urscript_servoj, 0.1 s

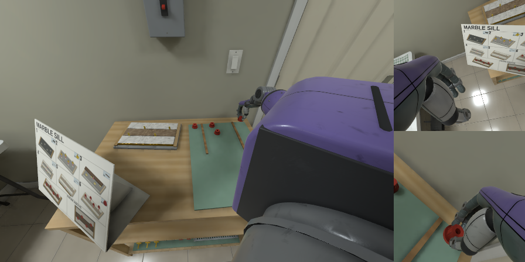R joints 16 64 25 55 64 -53 -10, 359 -734 79, 0 0 -100, 83 -55 0, 15, tips 15 29 124, 24 61 125, 6 58 124, -10 42 56. L joints 137 20 -60 21 68 -116 -28, 559 292 503, -37 21 -91, -79 44 42, 30, tips 15 -24 125, 23 -69 125, 6 -69 125, -10 -40 66. Torso joints 471. Base. Head -49 41. Camera 122 -63 548, 50 -56 -66, -75 -66 0
servoj([0.2743, 1.1144, 0.4404, 0.9628, 1.1170, -0.9258, -0.1802]) # right
rq_move(215) # right
set_thumb([0.015, 0.029, 0.124]) # right
set_index([0.024, 0.061, 0.125]) # right
set_middle([0.006, 0.058, 0.124]) # right
set_ring([-0.010, 0.042, 0.056]) # right
servoj([2.3912, 0.3542, -1.0554, 0.3692, 1.1871, -2.0190, -0.4825]) # left
rq_move(176) # left
set_thumb([0.015, -0.024, 0.125]) # left
set_index([0.023, -0.069, 0.125]) # left
set_middle([0.006, -0.069, 0.125]) # left
set_ring([-0.010, -0.040, 0.066]) # left
set_torso([0.471])
set_base([0.000, 0.000, 0.0000])
set_head([-0.8474, 0.7214])

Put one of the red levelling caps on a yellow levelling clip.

servoj([0.2121, 1.1012, 0.4896, 1.0287, 1.1472, -0.9442, -0.2241]) # right
rq_move(255) # right
set_thumb([0.017, 0.050, 0.117]) # right
set_index([0.022, 0.047, 0.121]) # right
set_middle([0.006, 0.050, 0.120]) # right
servoj([2.3904, 0.3565, -1.0547, 0.3737, 1.1878, -2.0201, -0.4805]) # left
set_middle([0.006, -0.069, 0.126]) # left
set_base([0.000, 0.000, -0.0001])
set_head([-0.8448, 0.7205])
